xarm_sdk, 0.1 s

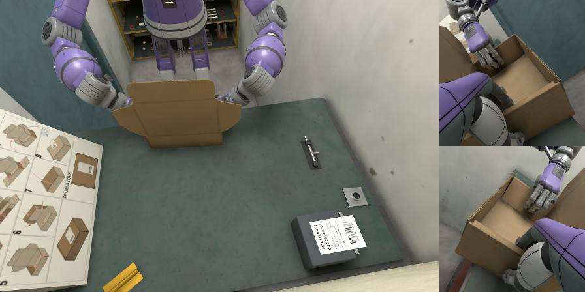R 462 -91 898, 0 2 -100, 9 100 2, 3, tips 16 39 123, 22 57 124, 4 58 123, -12 60 119. L 472 141 901, 1 -7 -100, -2 100 -7, 29, tips 16 -27 123, 21 -70 124, 4 -71 125, -12 -74 121. Base. Camera 979 122 1557, -53 2 -85, 8 100 -3
right.set_servo_cartesian([461.9, -90.6, 897.5, 178.9, 0.0, 174.7])
right.set_gripper_position(30)
right.move_thumb(15.8, 39.3, 122.8)
right.move_index(21.7, 57.3, 124.4)
right.move_middle(4.4, 58.2, 123.1)
right.move_ring(-12.1, 59.5, 119.5)
left.set_servo_cartesian([471.5, 141.4, 900.7, -176.0, 0.2, -179.0])
left.set_gripper_position(253)
left.move_thumb(15.7, -26.8, 123.3)
left.move_index(21.3, -70.0, 124.4)
left.move_middle(4.1, -70.9, 124.8)
left.move_ring(-12.1, -74.0, 121.4)
base.move(0.0, 0.0, 0.0)

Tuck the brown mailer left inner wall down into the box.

right.set_servo_cartesian([461.8, -91.0, 891.5, 178.9, 0.0, 174.5])
right.set_gripper_position(0)
right.move_thumb(17.6, 68.4, 108.8)
right.move_index(20.4, 43.7, 119.0)
right.move_middle(4.6, 43.6, 114.4)
right.move_ring(-11.6, 53.8, 116.9)
left.set_servo_cartesian([471.7, 142.5, 899.7, -176.6, -0.1, -179.0])
left.set_gripper_position(97)
left.move_thumb(16.8, -37.8, 121.3)
left.move_index(20.3, -66.0, 124.4)
left.move_middle(4.1, -65.9, 123.8)
left.move_ring(-12.1, -72.3, 121.4)
base.move(-0.1, -0.1, 0.0)
